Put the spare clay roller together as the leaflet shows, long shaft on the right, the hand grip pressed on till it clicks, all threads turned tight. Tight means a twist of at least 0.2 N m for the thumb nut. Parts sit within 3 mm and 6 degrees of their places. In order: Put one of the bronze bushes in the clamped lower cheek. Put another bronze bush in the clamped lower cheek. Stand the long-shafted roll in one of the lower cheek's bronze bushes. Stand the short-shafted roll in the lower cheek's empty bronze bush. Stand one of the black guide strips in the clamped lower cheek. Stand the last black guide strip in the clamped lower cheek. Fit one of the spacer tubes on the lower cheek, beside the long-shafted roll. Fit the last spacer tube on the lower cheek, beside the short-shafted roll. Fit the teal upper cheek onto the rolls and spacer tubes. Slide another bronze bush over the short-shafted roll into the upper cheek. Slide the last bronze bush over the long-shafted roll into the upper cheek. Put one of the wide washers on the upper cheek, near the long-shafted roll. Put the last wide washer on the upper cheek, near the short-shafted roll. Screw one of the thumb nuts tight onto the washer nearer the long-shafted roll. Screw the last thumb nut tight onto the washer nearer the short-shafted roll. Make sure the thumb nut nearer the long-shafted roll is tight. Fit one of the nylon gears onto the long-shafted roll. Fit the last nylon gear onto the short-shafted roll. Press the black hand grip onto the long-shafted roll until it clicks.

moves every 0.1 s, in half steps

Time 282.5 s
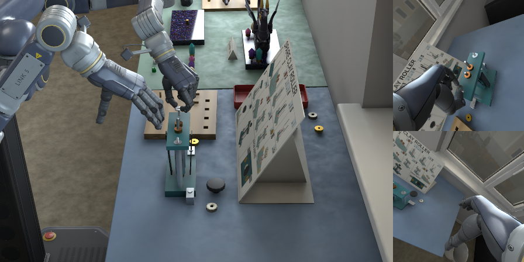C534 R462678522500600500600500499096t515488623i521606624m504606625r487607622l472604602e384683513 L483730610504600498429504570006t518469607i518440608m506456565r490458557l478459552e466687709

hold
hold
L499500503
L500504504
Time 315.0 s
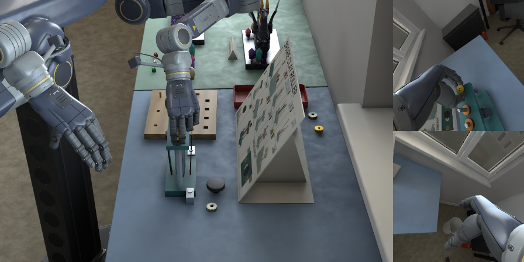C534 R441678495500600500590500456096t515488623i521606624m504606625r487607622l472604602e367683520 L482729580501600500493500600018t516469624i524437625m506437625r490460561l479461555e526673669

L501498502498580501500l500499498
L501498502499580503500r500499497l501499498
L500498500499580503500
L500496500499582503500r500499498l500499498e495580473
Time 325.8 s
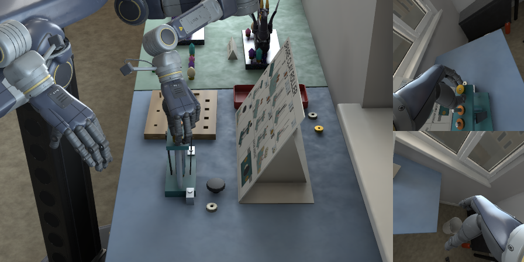C534 R441678495500600500590500456096t515488623i521606624m504606625r487607622l472604602e367683520 L482729579500600500447500585026t516474624i524433625m506432625r491460561l478460556e524672661

L500498500500394500500t499497500i500504500m500503500r499500505l501501504e459482391
L498500501500390500500t499496500i500505500m500504500e449484390
L498498504502400499500t500496500m500504500r500500503e447488406
L498498504502472499500i500500499m500500499
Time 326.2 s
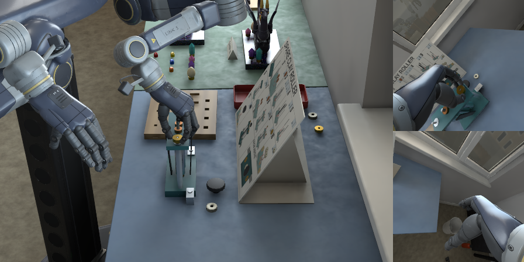C534 R441678495500600500590500456096t515488623i521606624m504606625r487607622l472604602e367683520 L482729579500600500405500530021t515472624i524436626m506435625r490460566l479461559e514669640

L500500504502558499500t501491498i499503499m500502499r500500498l500500498e526492550
L501500506500600500500t502487496i499506498m500506498r500500497
L501500506500608500500t500489497i499504499m500505499r500500497l501500497e544506607
L500500504500602500500t499489496i499505498m500505498r500500497
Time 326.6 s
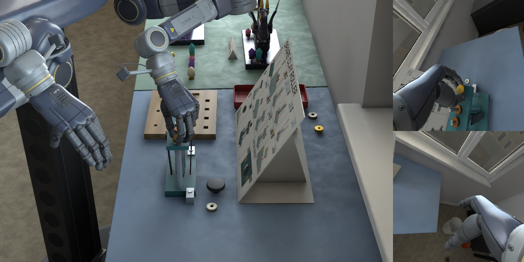C534 R441678495500600500590500456096t515488623i521606624m504606625r487607622l472604602e367683520 L482729579500600500448500585019t517470624i524436625m507435625r490460563l479461557e522668656

L499500503498594501500t498488496i499507498m499506498r500500497l501499497e526524592
L501500502499588503500t498487496r500500497
L502498503498584501500t498486496i499508498m500507497r500500497l500500498
L502498503498580501500r500499497l500500498
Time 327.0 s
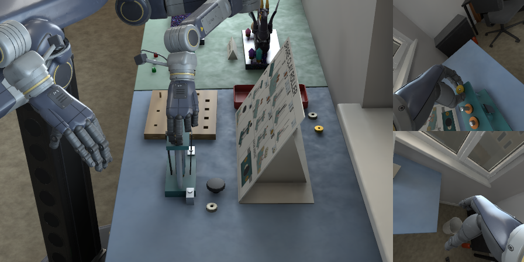C534 R441678495500600500590500456096t515488623i521606624m504606625r487607622l472604602e367683520 L482729580501600500510500599018t516469624i524437625m506435625r490460559l479460554e526674672

L503498501498580501500
L502498499499580503500
L502498499499582503500r500499498l500499498e495584468
L502498499500590500500
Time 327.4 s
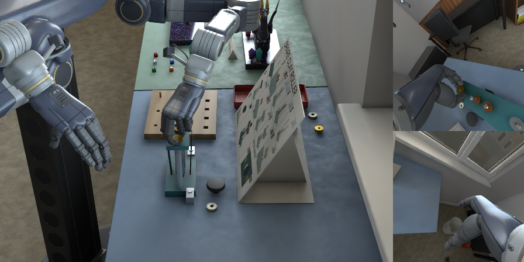C534 R441678495500600500590500456096t515488623i521606624m504606625r487607622l472604602e367683520 L482729580500600500566500575018t516470624i524437625m506436624r490459557l478459552e526688671

L500498500500600500500
L500498500498608501500t498486496r499499499l500499499
L500498500499610503500t498488496i499506498m500506498l500499500e473490406
L500498500501610502500t499495498i500503499m500502499r500499500e465468397
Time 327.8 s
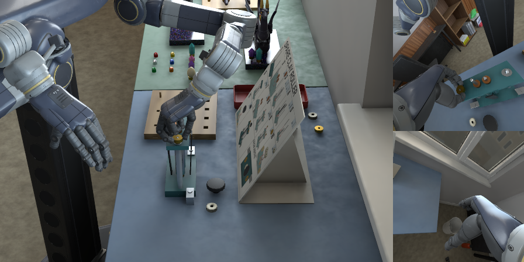C534 R441678495500600500590500456096t515488623i521606624m504606625r487607622l472604602e367683520 L482729580500600500600500505018t516469624i524437625m507435625r490458556l478458551e522693653

L499498498500606500500t500501500i500499500m500499500r501501501l500501500
L497498499501536502500t500502500i500498500m500499500
L498498501501448502500t500502500m500498500e521506546
L501498506498402501500m500499500
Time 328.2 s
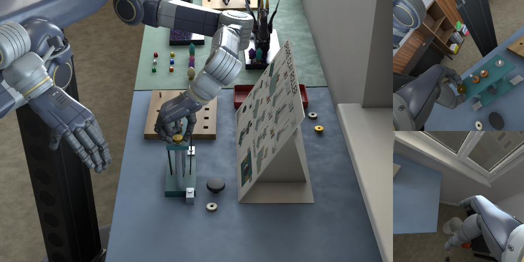C534 R441678495500600500590500456096t515488623i521606624m504606625r487607622l472604602e367683520 L482729579501600500600499502023t516472624i524434625m507433625r491459557l478459551e519690647

L500498507498392501500e535510598
L498498504500392500500
L497498502500394500500m500501500e519482580
L497498499498402501500e514458569
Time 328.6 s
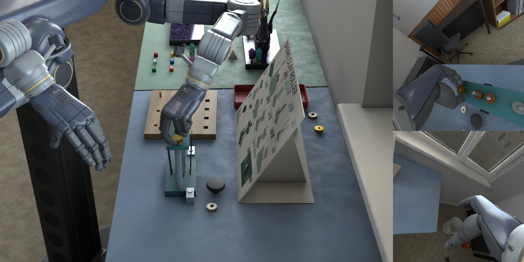C534 R441678495500600500590500456096t515488623i521606624m504606625r487607622l472604602e367683520 L482729579501600500568499573023t516472624i524434625m507434625r491459557l478459551e526690667

L498498501499414503500e509440549
L498500504499420503500t500501500i500499500l501500501
L498500504500422500500
L498498504500424500500e497472488
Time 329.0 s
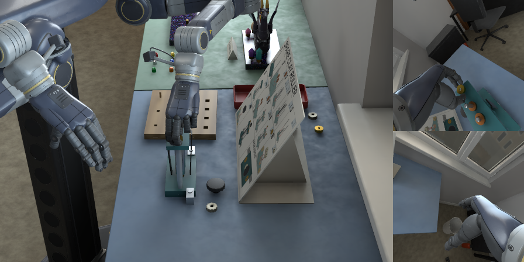C534 R441678495500600500590500456096t515488623i521606624m504606625r487607622l472604602e367683520 L482729580501600501514499599024t516473624i524433625m507434625r491459557l478459552e526676673

L497500502500424500500r500500501l500500501
L498500501500416500500m500499500r500501502l500501502
L500498500500410500500
L498498501498404501500r500500501
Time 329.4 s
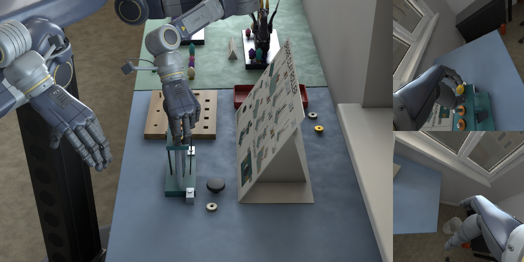C534 R441678495500600500590500456096t515488623i521606624m504606625r487607622l472604602e367683520 L482729579500600500452500588025t516473624i524433625m507433625r491460559l478460553e524672663

L499498503500396500500t499501501m500500501r499500505l501501504e464482395
L501498502502390499500t499497501i500504501m500504501r499500507l501501506
L498500501502390499500i500504500e444488394
L498500504502446499500t500498500i499500500m500501500
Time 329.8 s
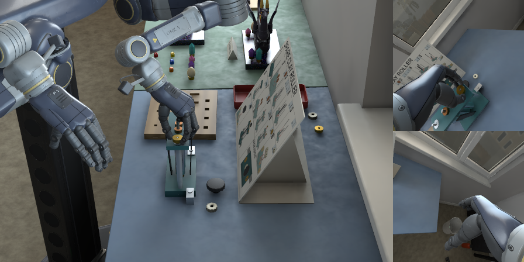C534 R441678495500600500590500456096t515488623i521606624m504606625r487607622l472604602e367683520 L482729579500600499405500531022t515472625i524436626m507435626r490460565l479461559e515669641

L499498503502536499500t501493498i499501499m499502498r500500499l500499500e513488529
L501500506500592500500t501488496i499504498m499506497r500500497l500500498
L501500509500608500500t501485495i499506498m500507497l501500497e547502607
L500498504500604500500t499485495r500500497l501500497e538510604
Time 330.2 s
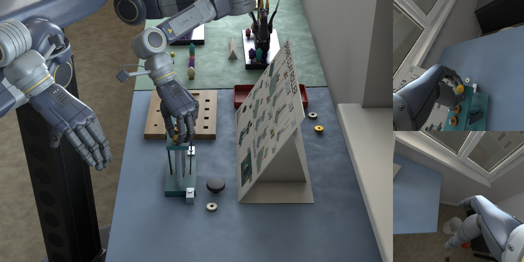C534 R441678495500600500590500456096t515488623i521606624m504606625r487607622l472604602e367683520 L482729580500600500443500582018t518469624i523436625m506436625r490460563l479461557e521668654

L501498502500596500500i499508498m500508497r500500497
L501498502498590501500t497486496l500500498
L501498502498584501500r500500497l500500498e512532558
L501498502498580501500t497486496l500499498
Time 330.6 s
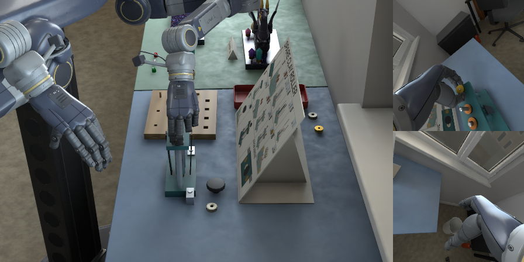C534 R441678495500600500590500456096t515488623i521606624m504606625r487607622l472604602e367683520 L482729580501600501505499600018t517469624i524437625m506436625r490460560l479461554e526674671

L501498502499580503500
L501498502499580503500r500499498l500499498
L502496499498578501500e497582480
L502498499498584501500
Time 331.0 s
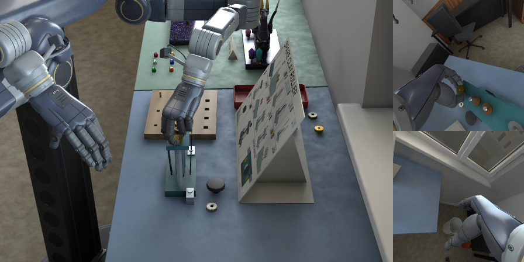C534 R441678495500600500590500456096t515488623i521606624m504606625r487607622l472604602e367683520 L482729580501600500561500579018t516470624i524437625m506436625r490459557l479460552e526687671

L500498500501596502500r500499499l500499499
L500498500501604502500
L500498500499608503500e476500407
L500498500498610501500t498492498i499504499m500504499e469480399
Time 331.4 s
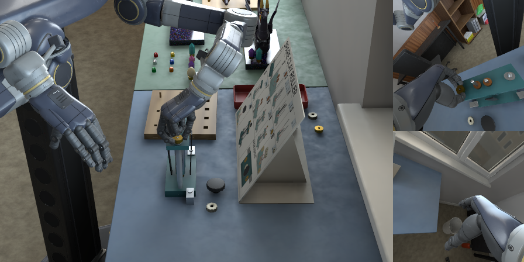C534 R441678495500600500590500456096t515488623i521606624m504606625r487607622l472604602e367683520 L482729580500600500599500513018t516469624i524437625m506436625r490458557l478459551e523693656

L500498500500612500500t500499500i500501500m500501500
L497498499501590502500t500501500i500499500m500499500e458478413
L497498499501546502500t500503500i500498500m500498500
L499498503
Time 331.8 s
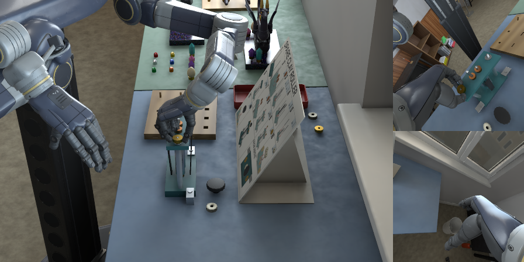C534 R441678495500600500590500456096t515488623i521606624m504606625r487607622l472604602e367683520 L482729579500600500593500462023t516472624i524434625m506434625r490458557l478459551e516689640

Lm500498500
hold
hold
L497498502500456500500t499501500r500501502l500501501
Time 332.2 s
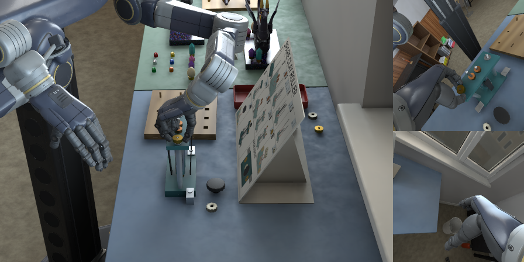C534 R441678495500600500590500456096t515488623i521606624m504606625r487607622l472604602e367683520 L482729579500600500594500466024t516473624i524434625m506433625r490458557l478459551e515689639

L499498503500410500500i500499500r500501504l500501503e539518579
L501498506500392500500r500501503
L500498507500390500500e534506597
L498498504498392501500m500499500r500500502l500500502
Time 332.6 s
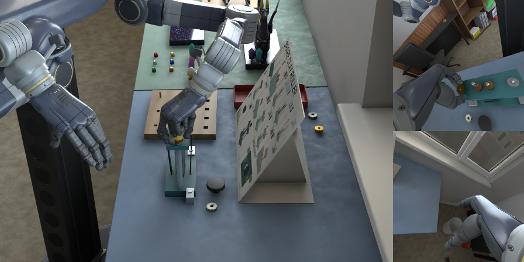C534 R441678495500600500590500456096t515488623i521606624m504606625r487607622l472604602e367683520 L483729580501600501590499544026t516473624i524433625m506433625r490460560l478460554e524691658

L497498502498394501500e519480585
L497498502498404501500r500500502e513450563
L498498504498414501500r500500502l500500502
L499500503500420500500r500500502
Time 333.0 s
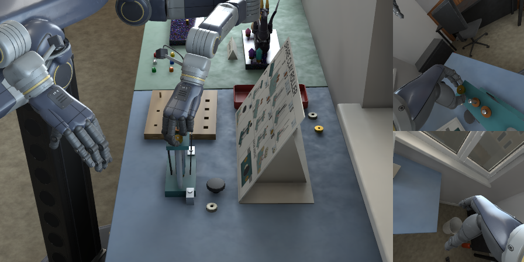C534 R441678495500600500590500456096t515488623i521606624m504606625r487607622l472604602e367683520 L482729579500600500540500592026t516474624i524433625m506432625r490460563l478460557e527683673

L498498504500422500500r500500502
L498500504500424500500r500500503l501501503e498494482
L498500501498420501500e499524463
L498500501498414501500i500499500l501500501
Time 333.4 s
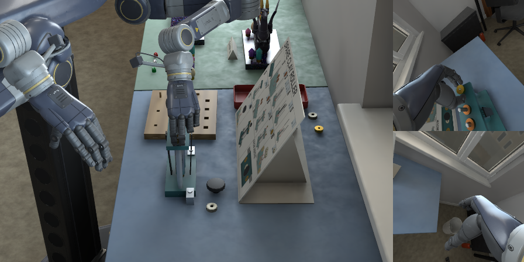C534 R441678495500600500590500456096t515488623i521606624m504606625r487607622l472604602e367683520 L482729580500600500481500598026t516474624i524433625m506432625r490460566l479461560e526679670

L498498501500408500500l501500500
L500498500502400499500e471472398
L500498500502394499500t499496500i500504500m500505500
L499498503500392500500e450482392
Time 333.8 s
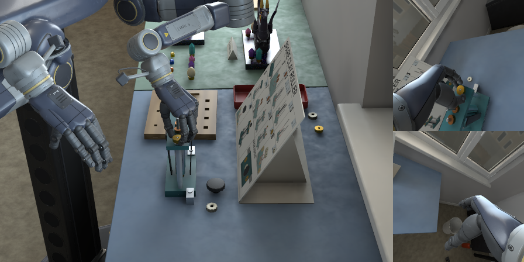C534 R441678495500600500590500456096t515488623i521606624m504606625r487607622l472604602e367683520 L482729579500600500419500559023t515472624i524434625m506435625r490460566l479461559e521675650

L498498504500412500500t500501500i500505500e450450418
L499498503502490499500t501496499i500500499m500501499r500500499e485442491
L500500504502568499500t502489497i499502499m500504498r500500497l500500498
L501500509500602500500t502483495i499505498m500507497
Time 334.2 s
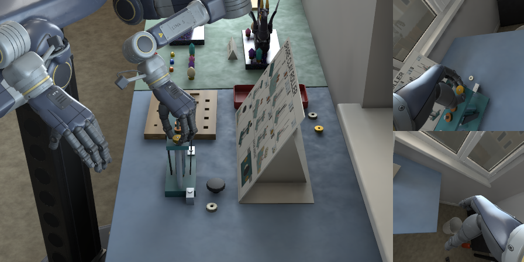C534 R441678495500600500590500456096t515488623i521606624m504606625r487607622l472604602e367683520 L482729579500600500425500566019t517470624i523436625m506436625r490460564l479461558e518667647

L501498506500606500500t500485496r500500497l500500497
L502498503500598500500t498486496i499507498m500508497r500500497
L501500502500590500500t497487496l501500498e521528581
L501498502498584501500t496487496r500500497l501499498
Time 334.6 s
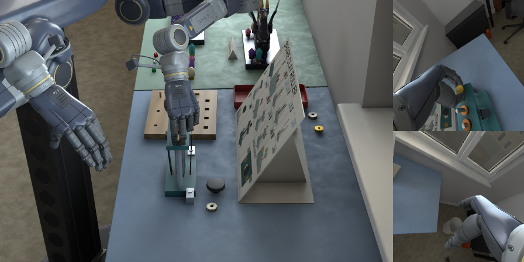C534 R441678495500600500590500456096t515488623i521606624m504606625r487607622l472604602e367683520 L482729579501600501487499599018t518469624i523437624m507436625r491460561l479461555e525673667

L504498502498580501500l500499498
L503498501498578501500r499500497l500500498
L503498501498580501500l500500498
L503498501498582501500e499570487
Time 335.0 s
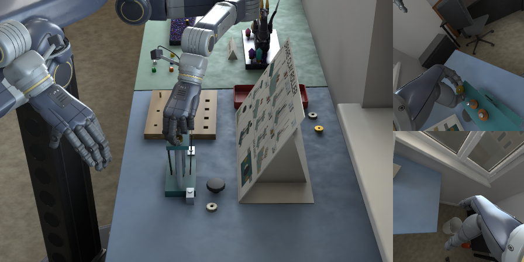C534 R441678495500600500590500456096t515488623i521606624m504606625r487607622l472604602e367683520 L482729580501600500545500589018t517469624i523437624m507436625r490460558l479460553e527682673

L502498499500586500500t497486496i499505499r500499498l500499498e493572462
L502498499501596502500
L502498499501604502500
L502498499499608503500r500498499l500499499e477498409
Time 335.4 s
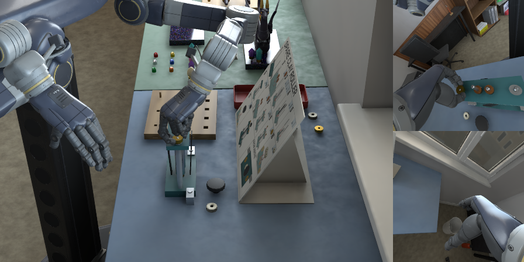C534 R441678495500600500590500456096t515488623i521606624m504606625r487607622l472604602e367683520 L482729580501600501593499536018t517469624i523437625m507436625r490459556l478459551e524693661

L501498497499610503500t497491497i500504499m500505498r500499500e470476401
L499498498498610501500t499498500i500501500m500501500r500501500l500500501
L497498499498584501500t500501500i500499500m500499500l500501501e465482423
L497498499500504500500t500503500i499498500m500498500
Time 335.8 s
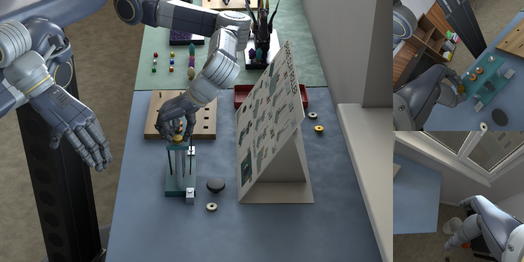C534 R441678495500600500590500456096t515488623i521606624m504606625r487607622l472604602e367683520 L482729579500600500596500473022t517471624i524435625m507434625r490459557l478459552e517689643

L498500501500432500500e527512559
L500500507501404502500
L500498507501400502500e530504587
L498498504498398501500
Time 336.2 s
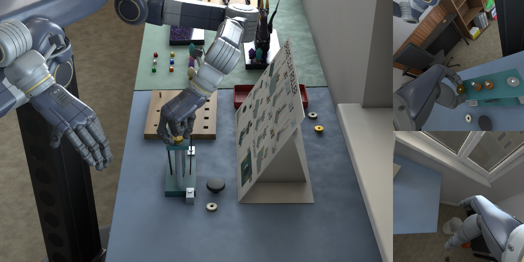C534 R441678495500600500590500456096t515488623i521606624m504606625r487607622l472604602e367683520 L482729579501600500590499543024t517473624i523434625m507433625r490459556l478459552e524691658

L498498501498400501500e518484578
L498498501498406501500
L497498502500412500500e508448544
L498498504501416502500
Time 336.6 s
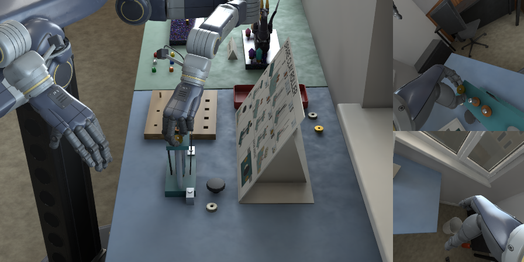C534 R441678495500600500590500456096t515488623i521606624m504606625r487607622l472604602e367683520 L482729579501600500541499591024t517473624i523434625m507433625r490459556l478459552e527684672

L498498504499420503500r500500501
L497500502498420501500t498499500i501501500m499502500r500500510l501502508e497500480
L498500501500414500500t498496499m499502499r500500509l501502507e498552454
Re502502496 L500498500500424500500t499490498i500504499m499505498r500499504l501500504e494544448
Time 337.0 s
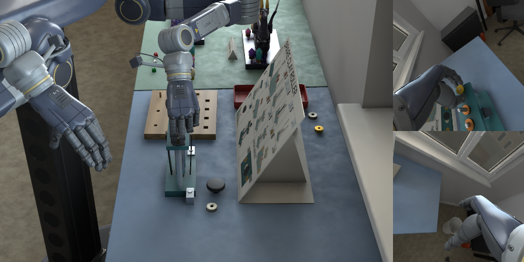C534 R441678495500600500590500456096t515488623i521606624m504606625r487607622l472604602e367683520 L482730580500600500481500598021t515471624i524435625m506434625r490460565l479461558e526682669

L501498502500484500500t501484496i499507498m500507497r500500497l501499498
L498498501500544500500r500500497
L499498503500570500500t502484495m500506498r500500497l500500498
L501498502500576500500i499506498r500500497l500500498
